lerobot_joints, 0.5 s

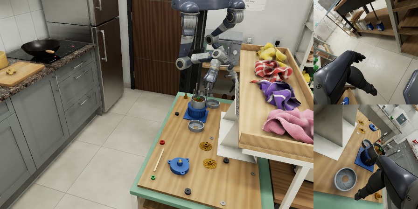R joints 29 4 -48 109 -34 -100 65, 406 -221 925, -3 -2 -100, 56 -83 0, 96, tips 15 -12 123, 24 106 124, 6 106 125, -9 40 66, -21 39 59. L joints 2 -40 12 80 36 -5 -27, 190 289 669, 0 0 -100, -96 -29 0, 96, tips 15 12 123, 21 -106 124, 4 -106 125, -13 -107 122, -28 -104 102. Torso joints 685. Base. Camera 1428 -1170 1655, -75 40 -53, 46 89 2
{"right_j1.pos": 28.9, "right_j2.pos": 4.0, "right_j3.pos": -48.2, "right_j4.pos": 108.7, "right_j5.pos": -34.0, "right_j6.pos": -100.2, "right_j7.pos": 64.7, "right_grip.pos": 100, "right_thumb_x.pos": 14.7, "right_thumb_y.pos": -12.3, "right_thumb_z.pos": 122.9, "right_index_x.pos": 23.6, "right_index_y.pos": 106.0, "right_index_z.pos": 124.2, "right_middle_x.pos": 6.1, "right_middle_y.pos": 106.2, "right_middle_z.pos": 125.0, "right_ring_x.pos": -9.5, "right_ring_y.pos": 39.8, "right_ring_z.pos": 65.7, "right_little_x.pos": -21.4, "right_little_y.pos": 39.4, "right_little_z.pos": 59.4, "left_j1.pos": 2.3, "left_j2.pos": -39.5, "left_j3.pos": 12.4, "left_j4.pos": 80.2, "left_j5.pos": 36.1, "left_j6.pos": -5.5, "left_j7.pos": -27.1, "left_grip.pos": 100, "left_thumb_x.pos": 15.0, "left_thumb_y.pos": 12.0, "left_thumb_z.pos": 123.1, "left_index_x.pos": 21.1, "left_index_y.pos": -105.7, "left_index_z.pos": 124.2, "left_middle_x.pos": 4.0, "left_middle_y.pos": -106.2, "left_middle_z.pos": 125.3, "left_ring_x.pos": -12.6, "left_ring_y.pos": -106.9, "left_ring_z.pos": 121.5, "left_little_x.pos": -28.2, "left_little_y.pos": -104.4, "left_little_z.pos": 102.2, "t1.pos": 684.7, "forward.pos": 0.0, "left.pos": 0.0, "turn_left.pos": 0.0}

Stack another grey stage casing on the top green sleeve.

{"right_j1.pos": 23.6, "right_j2.pos": 7.8, "right_j3.pos": -49.4, "right_j4.pos": 94.5, "right_j5.pos": -31.2, "right_j6.pos": -97.1, "right_j7.pos": 80.3, "right_grip.pos": 100, "right_thumb_x.pos": 14.9, "right_thumb_y.pos": -11.6, "right_thumb_z.pos": 123.1, "right_index_x.pos": 24.1, "right_index_y.pos": 105.5, "right_index_z.pos": 124.6, "right_middle_x.pos": 6.1, "right_middle_y.pos": 106.4, "right_middle_z.pos": 125.0, "right_ring_x.pos": -9.5, "right_ring_y.pos": 39.8, "right_ring_z.pos": 65.7, "right_little_x.pos": -21.2, "right_little_y.pos": 39.5, "right_little_z.pos": 59.4, "left_j1.pos": 2.3, "left_j2.pos": -39.5, "left_j3.pos": 12.4, "left_j4.pos": 80.2, "left_j5.pos": 36.1, "left_j6.pos": -5.5, "left_j7.pos": -27.1, "left_grip.pos": 100, "left_thumb_x.pos": 15.0, "left_thumb_y.pos": 12.0, "left_thumb_z.pos": 123.1, "left_index_x.pos": 21.1, "left_index_y.pos": -105.7, "left_index_z.pos": 124.2, "left_middle_x.pos": 4.0, "left_middle_y.pos": -106.2, "left_middle_z.pos": 125.3, "left_ring_x.pos": -12.6, "left_ring_y.pos": -106.9, "left_ring_z.pos": 121.5, "left_little_x.pos": -28.2, "left_little_y.pos": -104.4, "left_little_z.pos": 102.2, "t1.pos": 684.7, "forward.pos": -0.2, "left.pos": -0.1, "turn_left.pos": 0.0}
